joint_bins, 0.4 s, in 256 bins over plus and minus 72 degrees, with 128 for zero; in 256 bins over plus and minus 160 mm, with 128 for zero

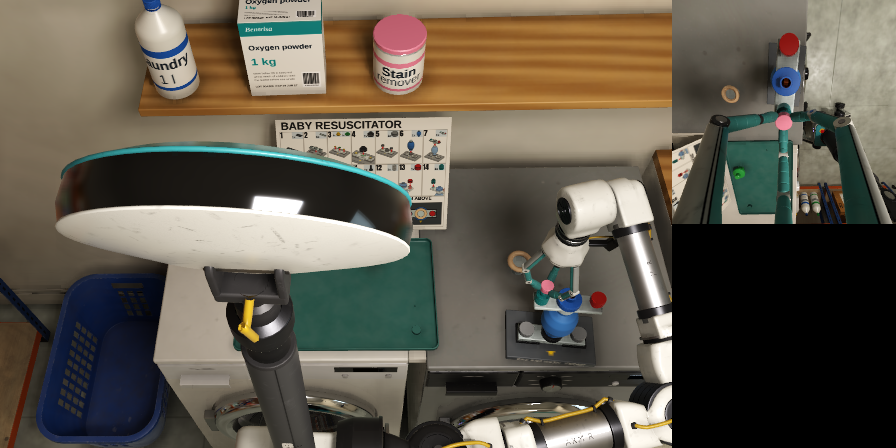R joints 90 81 -65 97 -88 113 46, 426 -459 259, 0 0 -100, -87 49 0, 19, tips 0 -16 198, 13 9 199, -14 7 199. Torso joints 365. Base. Camera -262 -110 1564, 54 6 -84, 4 -100 -4

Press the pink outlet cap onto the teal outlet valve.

127 128 128 128 128 127 128 6 128 128 128 128 128 129 129 129 128 128 128 128 128
